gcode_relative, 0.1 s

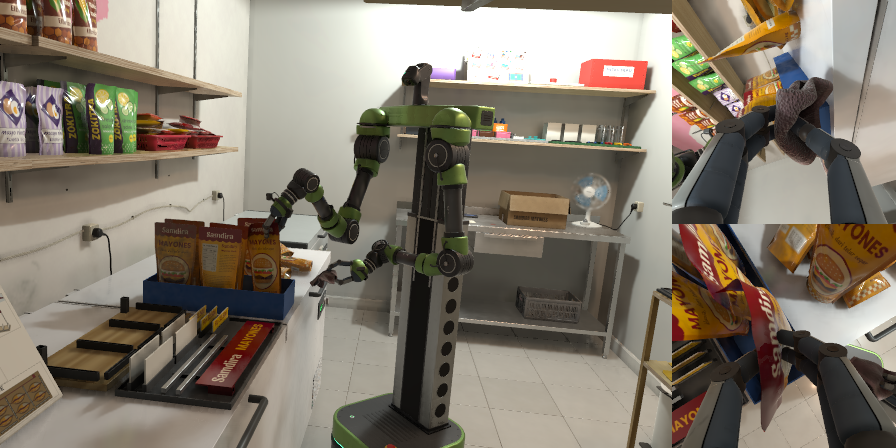R 602 -112 1105, 17 -41 -89, -92 -39 1, 0, tips 0 -12 147, 12 0 145, -12 2 146. L 342 -93 940, 93 -37 -7, 10 43 -90, 0, tips 0 11 145, 12 -7 147, -12 -5 147. Base. Camera 1457 1576 1477, -55 -82 -17, -83 55 6

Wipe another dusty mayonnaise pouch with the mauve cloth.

T2 G91 G1 X0.0 Y0.0 Z0.0 A0.0 B0.0 C0.0 S0.0
